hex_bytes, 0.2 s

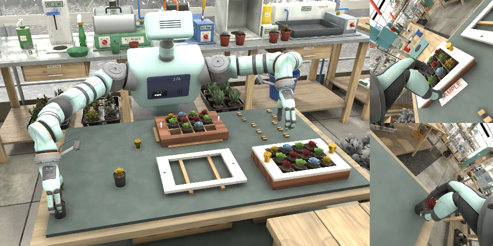R -351 645 691, 0 100 0, 21 0 -98, 33, tips 13 15 105, 18 60 105, 3 61 106. L 340 567 1007, 0 100 0, -20 0 98, 50, tips 13 -8 105, 18 -71 106, 4 -70 106. Base. Camera 699, 0 49 87, 100 0 0

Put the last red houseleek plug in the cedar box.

800800800800800800C3D8008417FC8017E77FC7FF81A7FD80080080080080080062C800800800800800800800800800800800800
